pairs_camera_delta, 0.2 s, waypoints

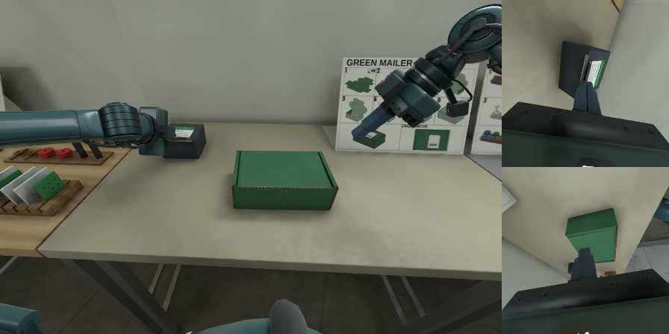R 235 -75 430, -50 57 65, -9 71 -70, 0. L -228 -87 570, 3 -4 100, 4 -100 -4, 0. Base. Head 9 38. Camera 382, 0 -79 -62

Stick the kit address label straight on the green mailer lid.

R: position x=+0 y=-1 z=+2 rotation rx=-0.1 ry=+0.0 rz=+0.0 | L: position x=+0 y=+3 z=+7 rotation rx=-1.0 ry=+0.0 rz=+0.0 | base forward=+0 left=+0 turn_left=+0.0
